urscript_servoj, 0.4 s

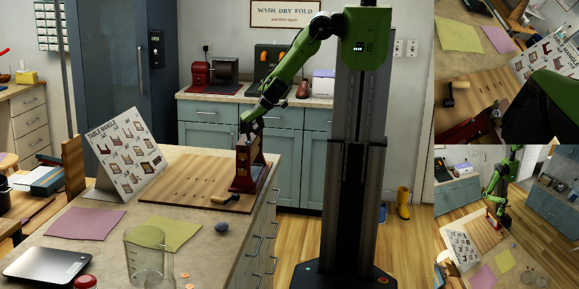R joints -7 37 122 -103 66, 382 -391 226, -9 -6 -99, 51 -86 0, 0, tips 21 44 80, 17 51 125, 6 44 75, -10 41 66. Torso joints 943. Base. Camera 2254 33 889, -90 -27 -34, -28 96 -1
servoj([-0.1207, 0.6396, 2.1326, -1.7937, 1.1481])
rq_move(255)
set_thumb([0.021, 0.044, 0.080])
set_index([0.017, 0.051, 0.125])
set_middle([0.006, 0.044, 0.075])
set_ring([-0.010, 0.041, 0.066])
set_torso([0.943])
set_base([0.000, 0.000, 0.0000])

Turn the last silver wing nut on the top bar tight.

servoj([-0.1023, 0.6159, 2.1319, -1.7945, 1.1077])
set_thumb([0.021, 0.044, 0.081])
set_index([0.018, 0.043, 0.123])
set_ring([-0.010, 0.040, 0.066])
